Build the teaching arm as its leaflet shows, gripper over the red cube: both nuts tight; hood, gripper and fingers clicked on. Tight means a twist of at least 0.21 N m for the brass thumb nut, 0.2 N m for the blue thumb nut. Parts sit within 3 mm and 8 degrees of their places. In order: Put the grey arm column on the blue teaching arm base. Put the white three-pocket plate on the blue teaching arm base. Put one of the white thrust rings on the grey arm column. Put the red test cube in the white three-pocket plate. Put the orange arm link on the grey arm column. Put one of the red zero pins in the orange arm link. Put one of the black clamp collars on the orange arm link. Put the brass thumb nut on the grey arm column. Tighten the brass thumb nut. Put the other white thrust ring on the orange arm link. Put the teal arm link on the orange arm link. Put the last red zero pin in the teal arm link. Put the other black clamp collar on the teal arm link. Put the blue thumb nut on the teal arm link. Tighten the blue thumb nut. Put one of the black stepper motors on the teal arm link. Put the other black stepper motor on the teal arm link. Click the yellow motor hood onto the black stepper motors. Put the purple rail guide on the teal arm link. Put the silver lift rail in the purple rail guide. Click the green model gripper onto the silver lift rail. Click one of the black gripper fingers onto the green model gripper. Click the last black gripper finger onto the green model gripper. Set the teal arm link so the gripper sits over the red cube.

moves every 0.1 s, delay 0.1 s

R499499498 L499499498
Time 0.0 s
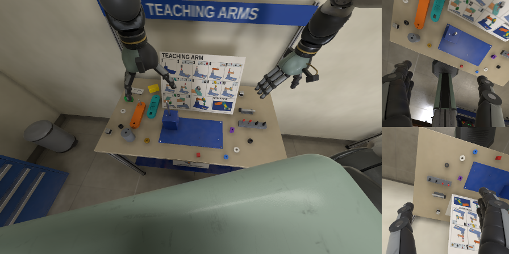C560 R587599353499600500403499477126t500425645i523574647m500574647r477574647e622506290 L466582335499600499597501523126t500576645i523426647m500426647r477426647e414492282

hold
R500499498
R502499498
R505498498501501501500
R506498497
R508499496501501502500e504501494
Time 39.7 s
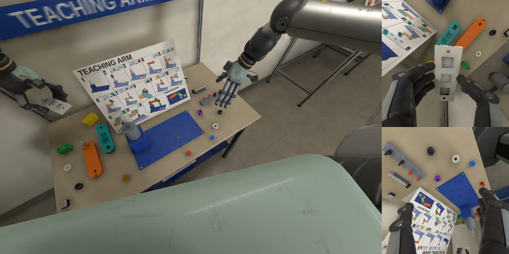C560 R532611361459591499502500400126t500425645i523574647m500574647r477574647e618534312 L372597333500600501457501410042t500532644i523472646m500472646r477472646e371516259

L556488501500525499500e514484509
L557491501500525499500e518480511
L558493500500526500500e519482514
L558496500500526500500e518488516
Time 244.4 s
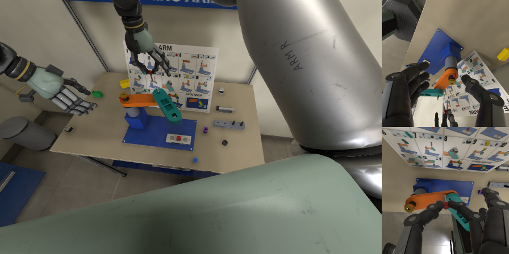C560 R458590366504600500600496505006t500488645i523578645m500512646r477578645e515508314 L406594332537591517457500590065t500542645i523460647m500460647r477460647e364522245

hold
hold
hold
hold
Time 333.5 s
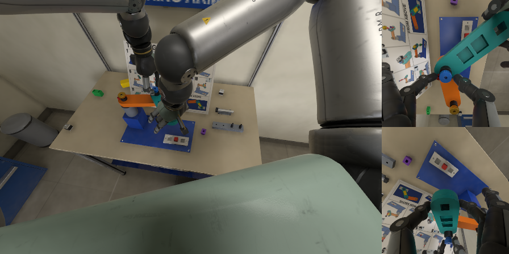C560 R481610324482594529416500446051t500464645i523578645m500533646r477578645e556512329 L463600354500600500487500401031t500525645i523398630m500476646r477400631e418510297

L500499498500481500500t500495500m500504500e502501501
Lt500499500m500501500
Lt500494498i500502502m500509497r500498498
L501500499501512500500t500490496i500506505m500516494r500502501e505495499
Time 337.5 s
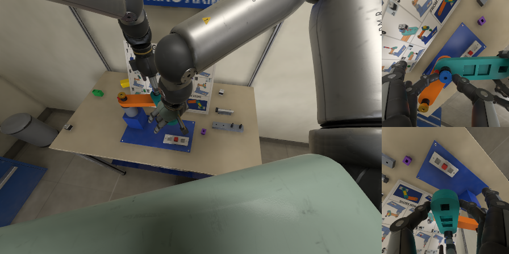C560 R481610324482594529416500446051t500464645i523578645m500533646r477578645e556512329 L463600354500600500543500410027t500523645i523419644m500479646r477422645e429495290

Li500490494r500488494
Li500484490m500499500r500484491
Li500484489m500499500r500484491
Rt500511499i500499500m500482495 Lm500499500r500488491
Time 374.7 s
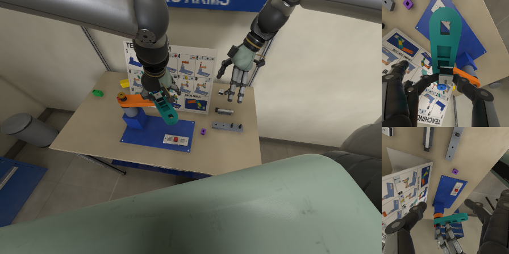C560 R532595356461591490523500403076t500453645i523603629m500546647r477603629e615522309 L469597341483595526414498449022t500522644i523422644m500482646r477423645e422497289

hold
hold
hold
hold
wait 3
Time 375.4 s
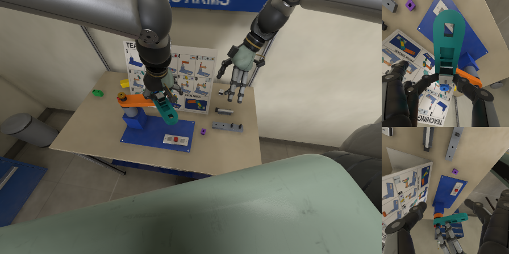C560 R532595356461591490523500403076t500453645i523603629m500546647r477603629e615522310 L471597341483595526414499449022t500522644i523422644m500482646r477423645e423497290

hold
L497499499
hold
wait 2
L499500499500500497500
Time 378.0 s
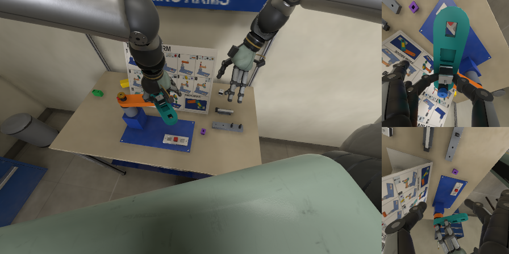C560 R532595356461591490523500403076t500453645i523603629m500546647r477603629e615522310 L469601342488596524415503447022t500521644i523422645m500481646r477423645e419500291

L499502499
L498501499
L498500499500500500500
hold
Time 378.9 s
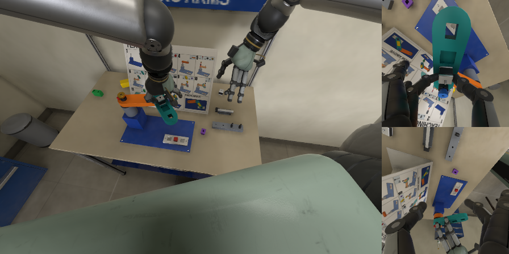C560 R532595356461591490523500403076t500453645i523603629m500546647r477603629e615522310 L470602342482595526415498447022t500521644i523422645m500481646r477423645e424500293

R504513512500503499500t500508500m500491500 Lt500501500m500499500
R506517517500505499500t500510500m500489500
R508523522500506498500t500511500m500489500 Lt500501500
R511528527500508497500t500504499m500493499r500499501 L499499499t500501500m500500499
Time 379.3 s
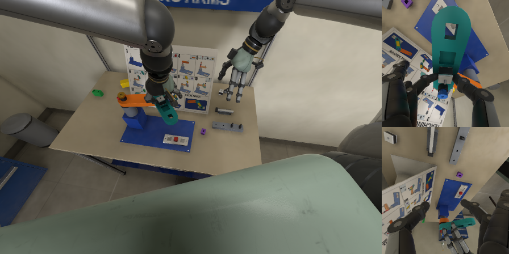C560 R534602363461592492517499401059t500460645i523603629m500537647r477603629e614524312 L470602341482595526416498446026t500523644i523422645m500479647r477423645e424500293

R512531531500511497500t500517497i500497502m500475494r500495504 Lt500504500i500498499m500497500r500498499
R513534534500513497500t500501500i500499500m500499500r500501500 L500498498t500508500i500489494m500493499r500489495
R513535534501513497500t500504500m500496500r500501499 L500495497t500506500i500484491m500493500r500486492
R514535534501513497500t500497501i500502498m500510502 L500491496t500503500i500481488m500496500r500483490
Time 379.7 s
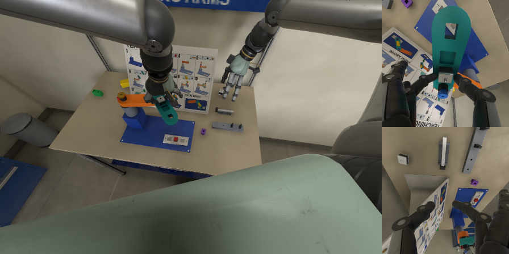C560 R540616377464593497501497400036t500469644i523600631m500523645r477600631e609529317 L470602341482595526416498446035t500527645i523417643m500475646r477417642e425500292

R514535534501514498500e482515516 L499485494500502500500i500486490r500485490
R513535535501514498500i500501500m500505501 L496482492499504500500i500490492r500489492
R512533533501513498500 L487487491497509499500r500494495
R512532532501512498500 L477493490496515499500
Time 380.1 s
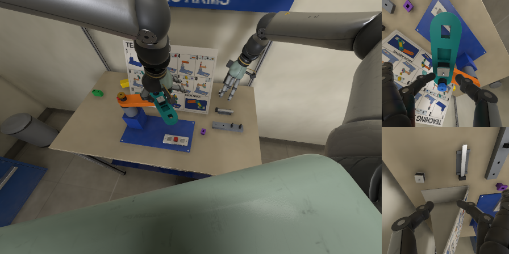C560 R546632393468595504481498402045t500468645i523603629m500530646r477602629e601536324 L469596339483595525413498451039t500529645i523400631m500472647r477400631e422497290

R510528528501510498500 L471497490496521498500r500497497
R508524524501508499500 L469498490496525498500i500499499e459501480
R507519519502506499500 L468499490496528498500i500499499e459503477
R507515515502504499500 L468499489496531498500r500496496e457507475
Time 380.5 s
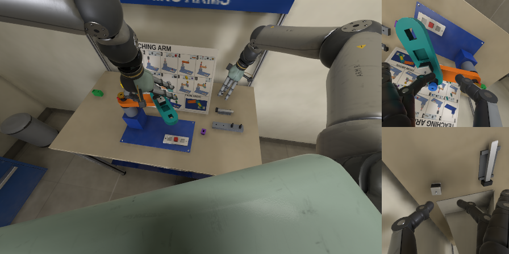C560 R551645406470595509467498406046t500468645i523602629m500531647r477602629e593545330 L457595335494597523402498482039t500529645i523398630m500472647r477400632e406496281

R505510511501503500500 L468498489497533497500e456510472
R502506507500502500500 L467498489499534496500e459512470
R501503502 L467500489500535496500
L468499490501535496500
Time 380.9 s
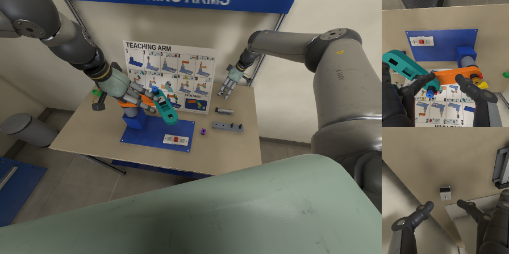C560 R553650411471595510464499407046t500468645i523602629m500531647r477602629e587550332 L444595331510598519405503532039t500529645i523398629m500472647r477400632e387500268

L467499490503535496500e466525473
L468499490504534496500e467530475
L468500490505532495500e472530477
L468500491506529495500e479524478
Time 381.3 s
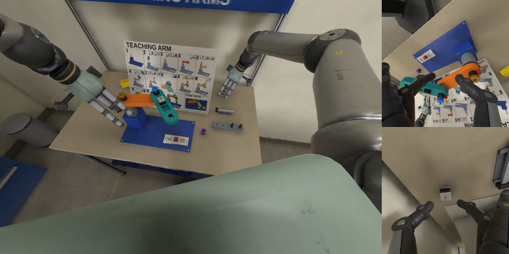C560 R553650411471595510464499407046t500468645i523602629m500531647r477602629e587550332 L430594327526596514435506575039t500529645i523398629m500472647r477400632e372510255

R500499499 L471500491506526496500e484521482
L475499491505522497500e489517487
L478499492504517498500e493510490
L482499494504512498500
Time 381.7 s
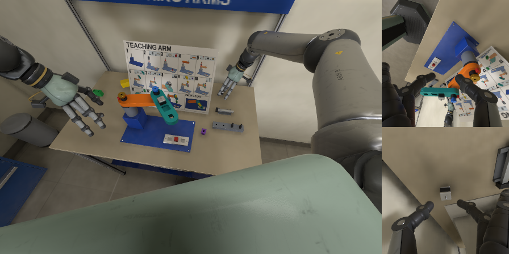C560 R553650411471595510464499407046t500468645i523602629m500531647r477602629e587550333 L418594323537593510467503594039t500529645i523398629m500472647r477400632e364520246

L487499495503508498500
L491499496501506499500
L496499498
hold
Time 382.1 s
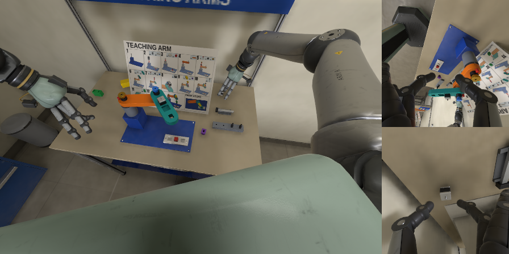C560 R553650411471595511464499407046t500468645i523602629m500531647r477602629e587550333 L413594321540591509478500598039t500529645i523398629m500472647r477400632e362523242

hold
hold
hold
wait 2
L501499499
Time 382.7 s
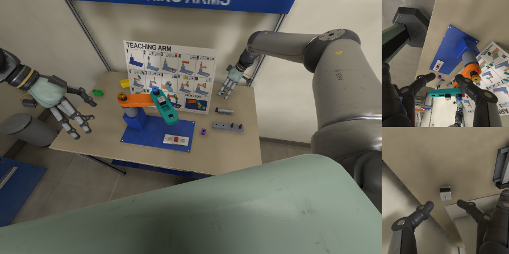C560 R553650411471595510464499407046t500468645i523602629m500531647r477602629e587550332 L413594321540591509478500598039t500529645i523398629m500472647r477400632e362522242

hold
hold
L501499499
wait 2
R499503499
R498507499501499500500
R496512499501498500500
R495516499501498500500
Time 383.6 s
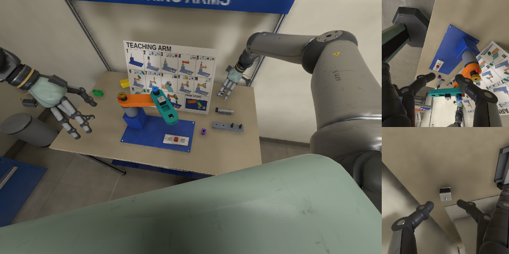C560 R552652411471595511464500407046t500468645i523602629m500531647r477602629e587551333 L413594321540591509478500598039t500529645i523398629m500472647r477400632e362522242

R495516499
R496512501501499500500
R497509500
R499506499
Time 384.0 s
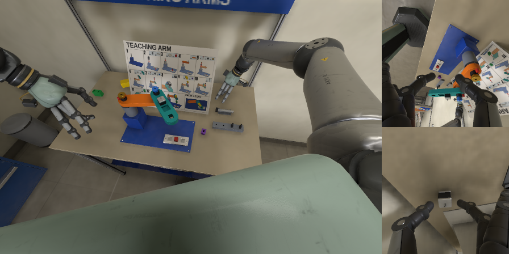C560 R550658411471595511466500406046t500468645i523602629m500531647r477602629e583556334 L413594321540591509478500598039t500529645i523398629m500472647r477400632e362522242

hold
R500500499
Rt500502500m500498500
Rt500505500m500495500
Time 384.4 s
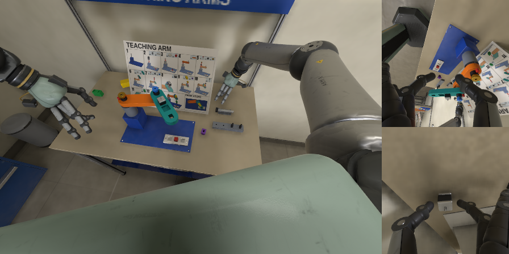C560 R550660412471595511466501406046t500468645i523602629m500531647r477602629e582557334 L413594321540591509478500598039t500529645i523398629m500472647r477400632e362522242

Rm500495500
Rt500505500m500495500
Rt500505500m500495500
Rt500505500m500495500
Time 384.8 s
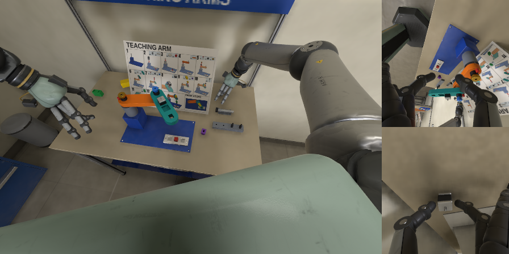C560 R549660412471595511466501406036t500472645i523602629m500526647r477602629e582557334 L413594321540591509478500598039t500529645i523398629m500472647r477400632e362522242

Rt500505500m500495500
Rt500505500m500495500
Rt500505500m500495500
Rt500501500m500499500
Rt500505498i500499501m500491497r500498501
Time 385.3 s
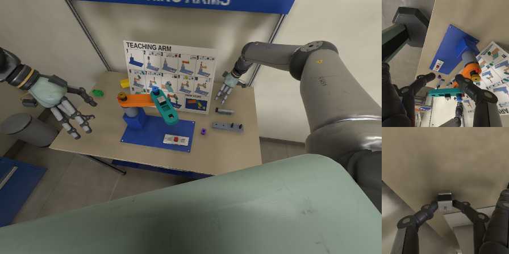C560 R550660412471595511466501406026t500477645i523602629m500521647r477602629e582557334 L413594321540591509478500598039t500529645i523398629m500472647r477400632e362522242

Rt500511496i500496503m500482493r500494505
R500498498t500516494i500493506m500475489r500494505
R500495499i500493505m500477490r500494505
R501491499t500516494i500494505m500476490r500494505
R501487498i500494505r500493505
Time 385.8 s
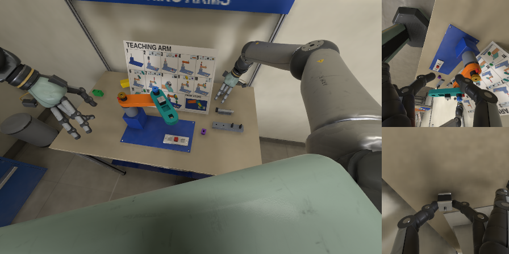C560 R549659412471595511466501406022t500479645i523595635m500519646r477596635e583557334 L413594321540591509478500598039t500529645i523398629m500472647r477400632e362522242

R500485498i500493504r500493504
R500485498i500495504r500493504
R500488498i500495503r500493504
Ri500494503r500493504
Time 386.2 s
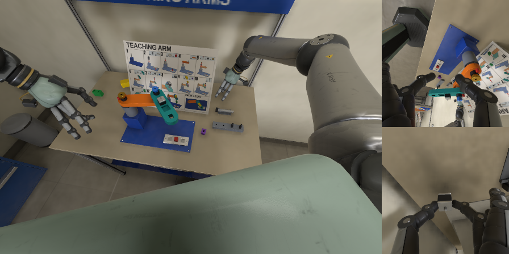C560 R550654412471595511466501406022t500479644i523589640m500519646r477587640e585553333 L413594321540591509478500598039t500529645i523398629m500472647r477400632e362522242

R500497499i500496502r500493504
Ri500496502r500493503
Ri500496502
R501498498500499500500
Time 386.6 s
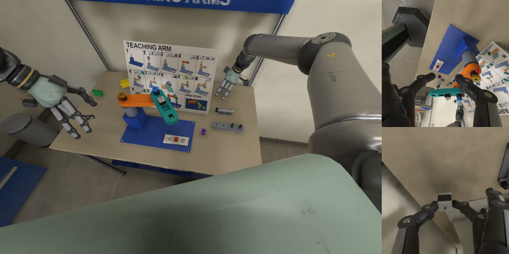C560 R549653412471595511466501406022t500479644i523584643m500519646r477579644e585552333 L413594321540591509478500598039t500529645i523398629m500472647r477400632e362522242

R500495494500498499500
R499491489500497499500i500497501
R498485483501494498500
R497479478501491497500
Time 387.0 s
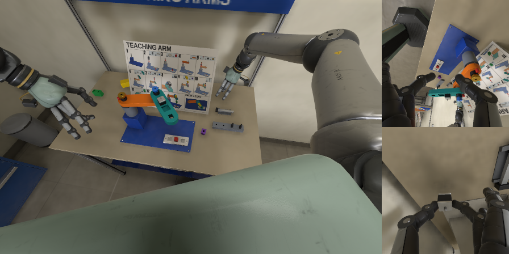C560 R549650409472595510470501405022t500479644i523579645m500519646r477577645e587550332 L413594321540591509478500598039t500529645i523398629m500472647r477400632e363522242

R496474471501487497500
R494469465502483496500e519477489
R492465460502478495500e518477488
R489463458501475494500e510474490
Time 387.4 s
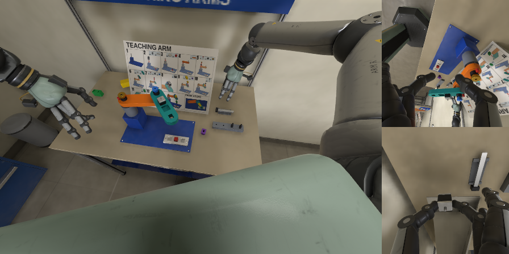C560 R547638396476597507492506400022t500479644i523578645m500519646r477577645e596540328 L413594321540591509478500598039t500529645i523398629m500472647r477400632e362522242

R482464458501473494500e502472493
R476467458501472494500
R470470458500470494500 L500500499
R466472459499468494500
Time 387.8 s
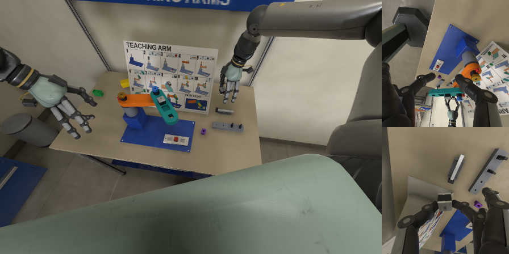C560 R539624378483598502533507406022t500479644i523578645m500519646r477577645e600529324 L413594322540591509478500598039t500529645i523398629m500472647r477400632e362522242

R463473461498467494500
R462475462498467495500
R460477462497467496500e463476506
R459479463497467497500e459476505
